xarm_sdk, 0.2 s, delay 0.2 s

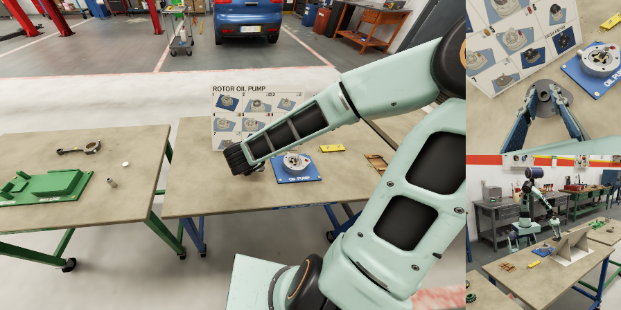R 443 170 93, 67 -6 -74, -12 -99 -2, 29. Base. Head 12 48. Camera -3 150 601, 66 14 -74, 21 -98 0
arm.set_servo_cartesian([443.4, 170.0, 92.9, -178.1, -42.2, -8.1])
arm.set_gripper_position(176)
base.move(0.0, 0.0, 0.0)
head.move(11.9, 48.0)

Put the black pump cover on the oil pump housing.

arm.set_servo_cartesian([456.8, 119.3, 118.2, -179.4, -42.4, 4.8])
arm.set_gripper_position(125)
base.move(0.0, 0.1, 0.0)
head.move(11.8, 47.9)
